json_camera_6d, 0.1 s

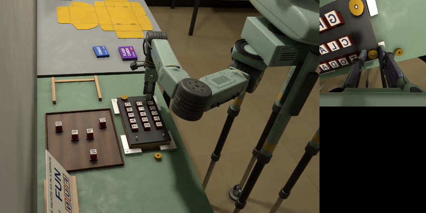R -45 -50 1344, -13 76 63, 3 -64 77, 32. Base. Camera 879, 14 -76 -63
{"arm": {"position": [-0.045, -0.050, 1.344], "rotation": [-0.990, -0.123, -0.062, 0.031, -0.636, 0.771], "gripper": 0.032}, "base": [0.000, 0.000, 0.000]}

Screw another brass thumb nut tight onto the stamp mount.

{"arm": {"position": [-0.045, -0.050, 1.343], "rotation": [-0.876, 0.209, -0.436, -0.464, -0.613, 0.639], "gripper": 0.032}, "base": [0.000, 0.000, 0.000]}
